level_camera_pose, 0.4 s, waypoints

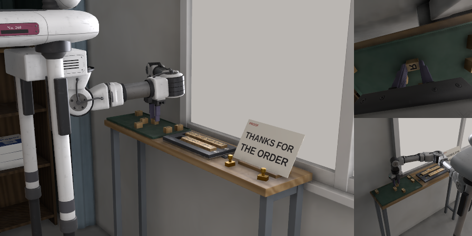R -102 530 2047, 0 100 0, 60 1 -80, 31. Base. Camera 564, 0 25 97, 100 0 0
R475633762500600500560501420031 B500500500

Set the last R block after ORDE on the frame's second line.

R475625761500600500561500421000
